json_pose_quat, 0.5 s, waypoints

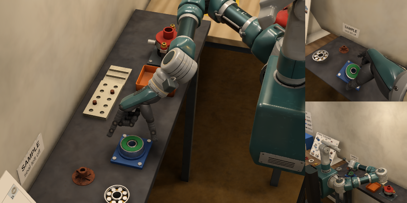R 414 86 66, -5 41 -91, 98 21 4, 72, tips 15 -12 123, 15 106 124, 7 44 74, -10 40 66, -21 39 59. Camera 81 957 1025, 22 -71 -67, -95 -31 1
{"arm": {"position": [0.414, 0.086, 0.066], "rotation": [0.153, -0.610, -0.763, -0.149], "gripper": 0.072, "thumb": [0.015, -0.012, 0.123], "index": [0.015, 0.106, 0.124], "middle": [0.007, 0.044, 0.074], "ring": [-0.010, 0.040, 0.066], "little": [-0.021, 0.039, 0.059]}}

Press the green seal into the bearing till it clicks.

{"arm": {"position": [0.414, 0.086, 0.060], "gripper": 0.040, "thumb": [0.015, 0.012, 0.125], "index": [0.015, 0.084, 0.125], "ring": [-0.010, 0.040, 0.065], "little": [-0.021, 0.040, 0.059]}}
